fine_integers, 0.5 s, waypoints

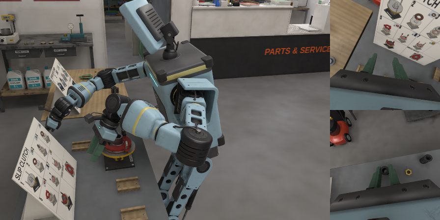R 698 -173 48, 63 2 -78, 4 -100 0, 20. L 428 360 254, 51 10 -86, 20 -98 0, 45. Base. Camera 391 1246 855, -22 -87 -44, -97 24 2
69795,-17269,4828,-29489,-635,-10459,2036,42801,36041,25371,-29597,-3061,-8228,4478,0,0,0

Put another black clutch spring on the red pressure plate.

54686,-10282,12794,-28258,-5377,-9439,1546,42739,36009,25399,-29590,-3061,-8231,4478,-1,-2,0
